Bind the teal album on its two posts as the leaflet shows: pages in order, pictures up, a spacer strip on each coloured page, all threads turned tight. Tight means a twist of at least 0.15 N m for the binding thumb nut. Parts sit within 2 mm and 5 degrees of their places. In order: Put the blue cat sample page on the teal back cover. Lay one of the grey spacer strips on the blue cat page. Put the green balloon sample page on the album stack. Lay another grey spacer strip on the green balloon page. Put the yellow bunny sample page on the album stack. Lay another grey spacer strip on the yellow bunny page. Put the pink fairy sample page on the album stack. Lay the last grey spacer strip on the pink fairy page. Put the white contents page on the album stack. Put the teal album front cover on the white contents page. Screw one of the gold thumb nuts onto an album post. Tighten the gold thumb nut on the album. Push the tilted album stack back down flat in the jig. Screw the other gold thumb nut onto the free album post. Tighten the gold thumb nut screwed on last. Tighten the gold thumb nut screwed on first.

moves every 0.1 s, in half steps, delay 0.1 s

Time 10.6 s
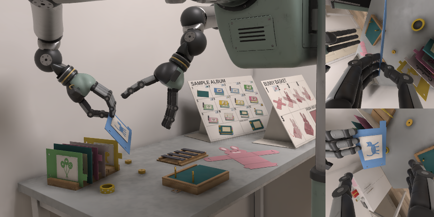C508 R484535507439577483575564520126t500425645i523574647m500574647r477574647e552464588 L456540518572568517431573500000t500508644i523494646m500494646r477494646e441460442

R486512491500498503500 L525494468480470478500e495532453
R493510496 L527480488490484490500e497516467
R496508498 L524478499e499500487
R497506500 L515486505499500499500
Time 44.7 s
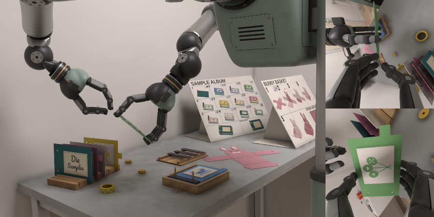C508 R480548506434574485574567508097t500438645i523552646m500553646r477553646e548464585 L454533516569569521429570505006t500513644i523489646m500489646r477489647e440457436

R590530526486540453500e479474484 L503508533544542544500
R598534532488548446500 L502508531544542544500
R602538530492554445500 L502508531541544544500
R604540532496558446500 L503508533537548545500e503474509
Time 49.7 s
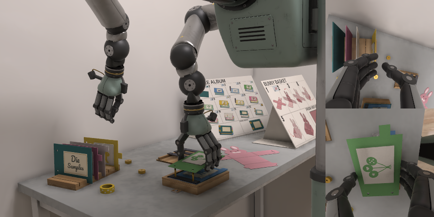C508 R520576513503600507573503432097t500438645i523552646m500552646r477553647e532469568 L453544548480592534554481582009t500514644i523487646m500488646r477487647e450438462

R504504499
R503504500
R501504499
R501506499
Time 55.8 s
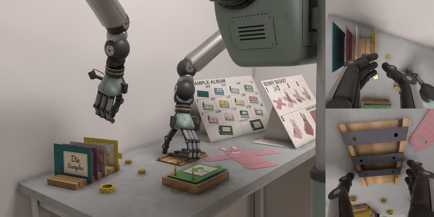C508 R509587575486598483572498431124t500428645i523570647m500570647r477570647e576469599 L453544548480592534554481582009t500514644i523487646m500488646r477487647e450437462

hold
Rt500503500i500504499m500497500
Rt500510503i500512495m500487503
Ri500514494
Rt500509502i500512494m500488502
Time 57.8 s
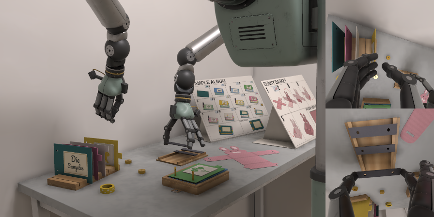C508 R509573570486597483572498431098t500439646i523593637m500555649r477570647e579462600 L453544548480592534554481582009t500514644i523487646m500488646r477487647e450437462

R501476387e457496489
R501484381501498499500e445498483 L500500497
R501486381e437506477 L500506497492498497500
R503486383e433506472 L500514500483498494500
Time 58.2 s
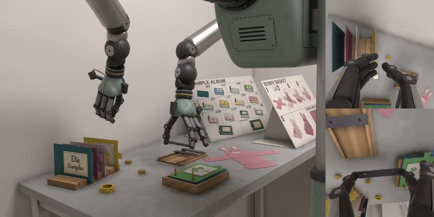C508 R509570548486598483573499431098t500439646i523593637m500555649r477570647e572461598 L453544547480592533553481583009t500514644i523487646m500488646r477487647e450438462

R505488383 L500526503475498491500
R503486383 L499534501465498489500
R501486381 L500536503461498487500
R504490387501498499500 L500536503464496487500
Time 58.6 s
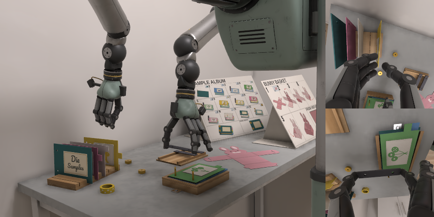C508 R509567519486598483573498431098t500439646i523593637m500555649r477570647e551464588 L453552548489599508551499586009t500514644i523487646m500488646r477487647e458443477

R503504401 L501528501471496489500
R503520421 L503518500479498492500e536544551
R502528455 L501510499
R502528485
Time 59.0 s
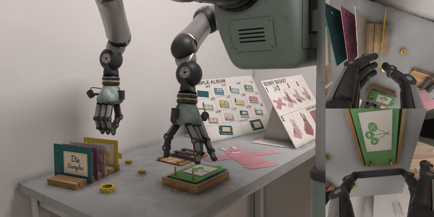C508 R509570502487598484573499432098t500439646i523593637m500555649r477570647e538469577 L453557548495600492550509586009t500514644i523487646m500488646r477487647e466451487

R502518496
hold
R503498500 L501496499500500500500
hold
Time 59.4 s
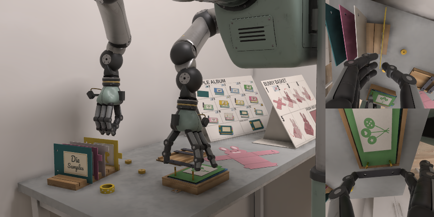C508 R509573502487598484573498432098t500439646i523593637m500555649r477570647e538471576 L453557548495600492550510586009t500514644i523487646m500488646r477487647e466451487

hold
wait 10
R503504500 L503506497
R504510502 L504514496
R506512503 L506522495
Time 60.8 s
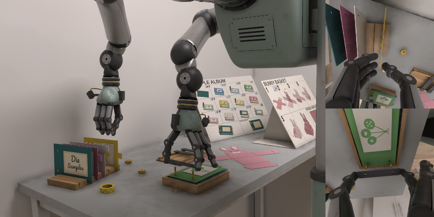C508 R510573502487598484573498432098t500439646i523593637m500555649r477570647e539471576 L453558548495600492550510586009t500514644i523487646m500488646r477487647e466451487

R504510502499502499500 L504528496
R503508500 L503526494
R501506499500500500500 L503518494
L500510497
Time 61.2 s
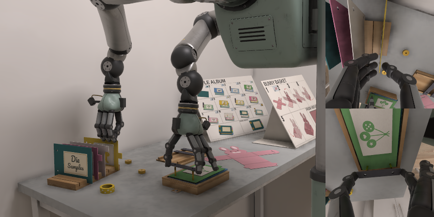C508 R510576503488598483573497431098t500439646i523593637m500555649r477570647e540473577 L453564547495600492550510586009t500514644i523487646m500488646r477487647e466455488

L500508497
hold
Le501512501
hold
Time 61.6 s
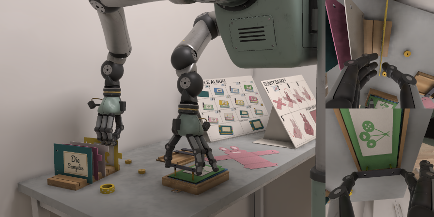C508 R510576503488598484573498432098t500439646i523593637m500555649r477570647e540473577 L453566547495600492550510586009t500514644i523487646m500488646r477487647e466457488

L503500497500502500500
hold
hold
R503500497
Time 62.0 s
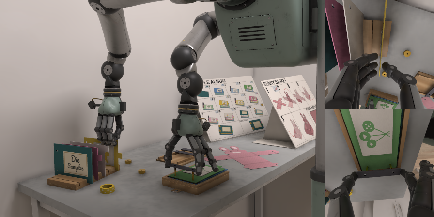C508 R510576503488598484573498432098t500439646i523593637m500555649r477570647e540473577 L453566547495600492550510586009t500514644i523487646m500488646r477487647e466458488

R502500496500498500500
R502502496
R501504499
R501504499
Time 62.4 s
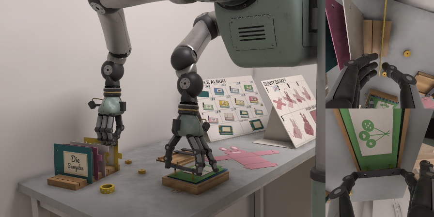C508 R510577502488598483574498432098t500439646i523593637m500555649r477570647e539474577 L453566547495600492550510586009t500514644i523487646m500488646r477487647e466458488

R501504499
R501506499
R501506499
hold
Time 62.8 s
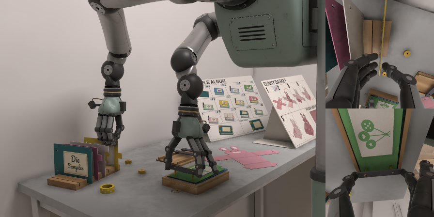C508 R510578502488598483574498432098t500439646i523593637m500555649r477570647e540475576 L453566547495600492550510586009t500514644i523487646m500488646r477487647e466457488

hold
hold
hold
hold
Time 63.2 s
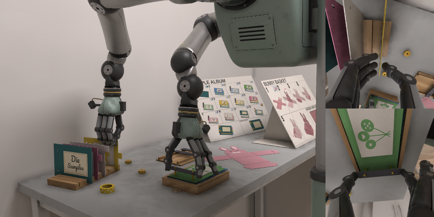C508 R510578502488598483574498432098t500439646i523593637m500555649r477570647e540475576 L453566547495600492550510586009t500514644i523487646m500488646r477487647e466457488

R501506499
R501512499
R501514499
R501514499
hold
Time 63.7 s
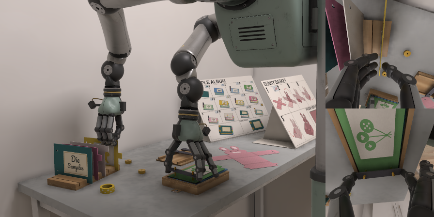C508 R510581502488598484574498432098t500440646i523593637m500555649r477570647e540476576 L453566547495600492550510586009t500514644i523487646m500488646r477487647e466457488

hold
hold
hold
hold
R501500499t500502500m500497500 Lt500498500i500503500m500503500r500503500
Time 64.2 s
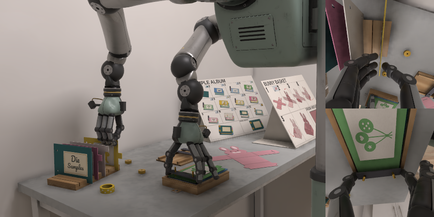C508 R510582502488598484574498432098t500440646i523593637m500555649r477570647e540477576 L453566547495600492550510586009t500514644i523487646m500488646r477487647e466457488

R501502499t500501500m500500501 Lt500496500i500505500m500504500r500505500
Rt500499500m500501500r500501500 Lm500504500
R501500499 Lt500496501i500505500m500505500r500505500
R501496499t500498501m500501500r500502500 Lt500496501i500505500m500505500r500505500
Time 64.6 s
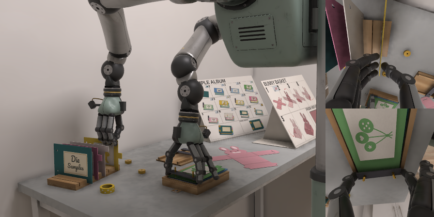C508 R510582502488598484574498432100t500439646i523593637m500557649r477571647e540477576 L453566547495600492550510586002t500511644i523491647m500491646r477491647e466458488

R501490499t500498501r500502500 L500496497t500496500
R501482499t500494501i500499501m500505500r500502500 L501486499t500497498i500501499m500501499r500501499
R500472497t500491500i500491505m500511499 L503470497t500490494i500504497m500504497r500504497
R499462499t500490499i500487507m500514499r500501500 L504444499t500485491i500507496m500507496r500507496
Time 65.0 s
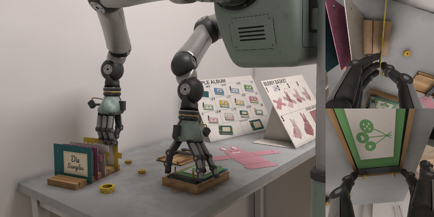C508 R510580502488598483574498432105t500436647i523593637m500558649r477573646e540476576 L453565547495600492551510586000t500510646i523493647m500493647r477493647e465457488

R499454501501498501500i500486507m500511498e497462506 L503420500t500485492i500508496r500508496
R493448501504490507500t500495499i500490505m500506499 L503402500m500508497
R486444500505482514500i500493503m500503499 L506390500500496500500i500509496
R477448502505474520500 L511388498500486494500
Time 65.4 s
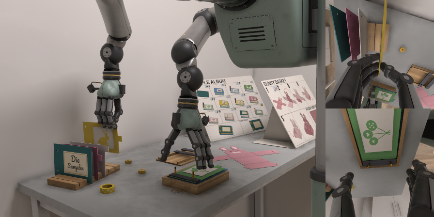C508 R509569503485598484577502436126t500426645i523578645m500573647r477574646e539466577 L454546548495600492550509586000t500508644i523493646m500494646r477494646e464443484

R472452505508470523500 L520398492502474490500e506440486
R470454506509468524500 L526438484500454486500e495466480
R472454505508466526500i500499500 L529478478499438479500e480494472
R470456503508466526500 L528500477501432475500e463518463
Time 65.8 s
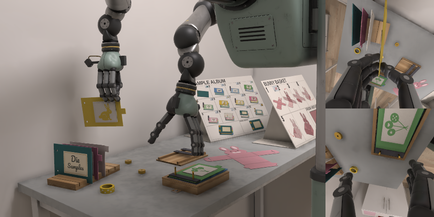C508 R503559504473595485587517453126t500425645i523575646m500574647r477574646e540460579 L457528546503600493532506595000t500508644i523494646m500494646r477494646e464434480

R469454505510468526500 L521500478501430475500e455526452
R470454503512470524500 L515502475498430474500e458524449
R472454505513470526500 L511502473495432474500e465524456
R472454505516470526500 L505502473488434473500
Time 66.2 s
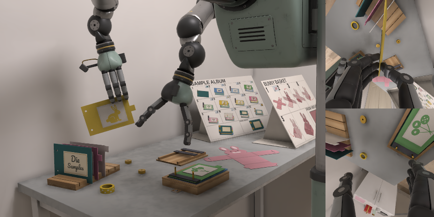C508 R495548505458589484590539481126t500424645i523574646m500574647r477574646e544452582 L462529541526596500475507597000t500508644i523494646m500494646r477494646e453439467

R472456505516470526500 L500504473483434470500
R472456505516472526500 L494508470483436470500e477532467
R472460505518474525500 L490512466481436468500e475532455
R470472500515476522500 L487516460478438468500
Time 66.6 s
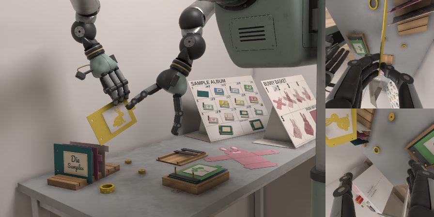C508 R488538507445582484582557507126t500424645i523574646m500574647r477574646e547447583 L462530535546589506436528571000t500508644i523494646m500494646r477494646e446446457

R468488497511480517500 L486520456474440467500
R472504496507488510500 L486526453469444466500e487542471
R480514496 L486532450466446463500e490538474
R489512497 L488536446466448463500e491540470
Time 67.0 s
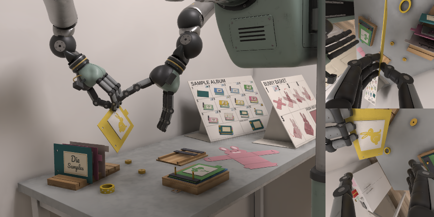C508 R482537506439577483574564521126t500424645i523574646m500574647r477574646e547449584 L459534527561578512423554535000t500508644i523494646m500494646r477494646e443454450

R494508497499500501500 L491536440466450463500e491544461
L506516451471460469500e492534459
L521494467480472478500
L527480485488484490500
